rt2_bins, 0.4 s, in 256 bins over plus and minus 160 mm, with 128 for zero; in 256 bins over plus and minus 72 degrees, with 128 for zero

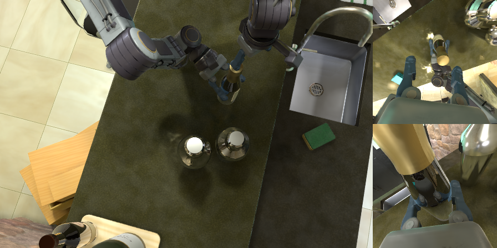R 334 70 136, 79 52 -34, 55 -84 0, 58. L 330 94 327, 1 -1 -100, 32 -95 1, 72. Base. Camera 615 -120 1053, -22 4 -97, 25 97 -1

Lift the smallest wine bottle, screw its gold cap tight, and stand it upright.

0 137 82 125 128 128 117 81 128 128 129 128 128 128 1 128 128 128
